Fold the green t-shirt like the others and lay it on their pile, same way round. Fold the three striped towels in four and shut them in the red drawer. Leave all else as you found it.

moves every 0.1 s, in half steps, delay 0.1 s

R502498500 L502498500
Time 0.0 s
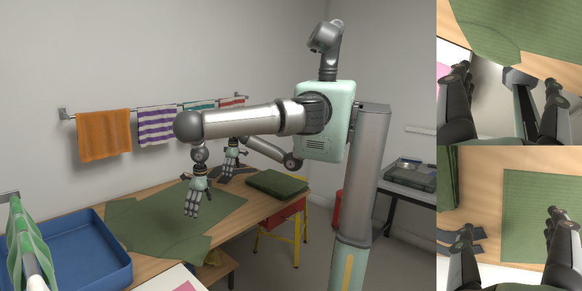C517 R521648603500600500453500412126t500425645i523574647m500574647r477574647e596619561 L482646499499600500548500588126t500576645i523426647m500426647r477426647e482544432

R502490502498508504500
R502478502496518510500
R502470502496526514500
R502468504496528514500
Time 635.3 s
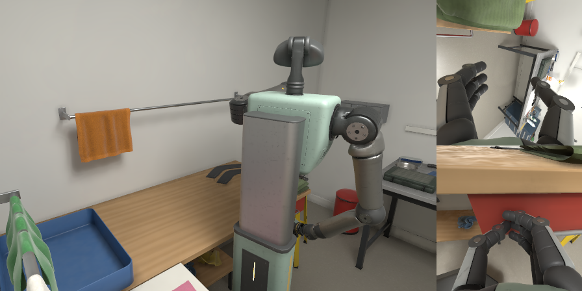C517 R584714571446529579580488558000t500494645i523498641m500509648r477504646e644634468 L621637579553571546553429547079t500549645i523452647m500452647r477452647e587535597

Rt500522487i500495501m500485493r500490495
R470496512t500526483i500493499m500482491r500487494
R478496502
R488494494500500498500t500521486r500495498 Lt500502500i500498500m500498500r500498500
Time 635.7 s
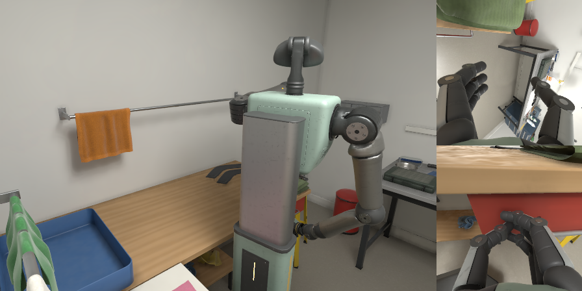C517 R584714571446529579580488559000t500500642i523493639m500511647r477496642e644634468 L621637579553571546553429547079t500549645i523452647m500452647r477452647e587535597

R502496486t500518487
R516498476t500516490i500501502m500479492r500501501
R526500470t500513492i500502502m500480493r500503502 Lt500504500i500497500m500497500r500497500
R528498466t500511492i500502502m500482493 Lt500501500i500499500m500499500r500499500
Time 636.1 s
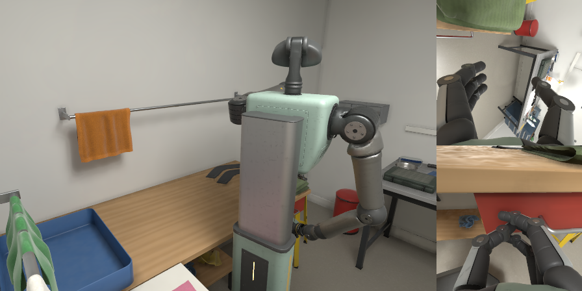C517 R584713568446529579580488559000t500503641i523491640m500513648r477492640e646633465 L620637580553571546553429547082t500550645i523451647m500451647r477451647e587535597

R530498466502502498500t500504496i500506503m500485495r500506503 Lt500504500i500496500m500496500r500496500
R532498466502502496500t500495501i500509504m500490497r500508504e524488476 Lt500501500i500499500m500499500r500499500
R530496468502502494500t500485504i500515505m500497499r500514505e526486476 Lt500504500i500496500m500496500r500496500
R532490470502504494500t500489503i500510504m500496499r500509504e524486470 Lt500501500i500499500m500499500r500499500
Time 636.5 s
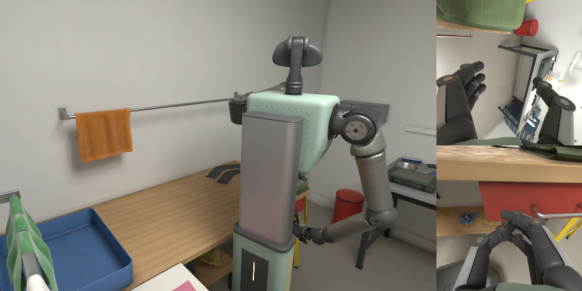C517 R591713561448530580581486558000t500501641i523496643m500512648r477497643e651631459 L621637580553571546553429547087t500553645i523448647m500448647r477448647e587535597

R532486468502506492500t500489502i500509502m500501499r500509502e524486462 Lt500504500i500496500m500496500r500496500
R532482468502506492500t500495501i500504501m500500499r500504501 Lt500501500i500499500m500499500r500499500
R532478468502506492500t500494500i500506500m500504499r500506500 Lt500505500i500496500m500496500r500496500
R532474472502506492500t500498500i500503500m500501500r500503500 Lt500502500i500499500m500499500r500499500
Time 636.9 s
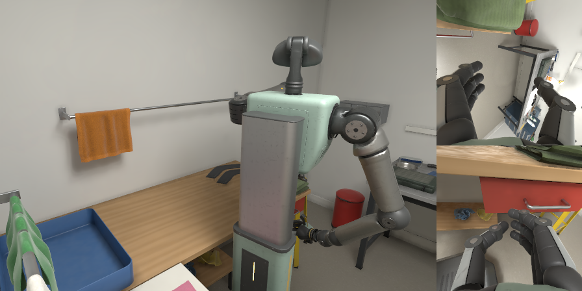C517 R599711554452532582582481555004t500489644i523508647m500510647r477508647e656628451 L621637580553571546553429547092t500555645i523446647m500446647r477446647e587535597

R532474472502506492500t500495500i500506500m500504500r500505500 Lt500505500i500496500m500496500r500496500
R530474472502506490500t500498500i500503500m500502500r500503500 Lt500501500i500499500m500499500r500499500
R530474474502506490500t500495501i500505500m500505500r500505500 Lt500504500i500496500m500496500r500496500
R528474476500506490500t500498501i500502500m500502500r500502500 Lt500501500i500499500m500499500r500499500
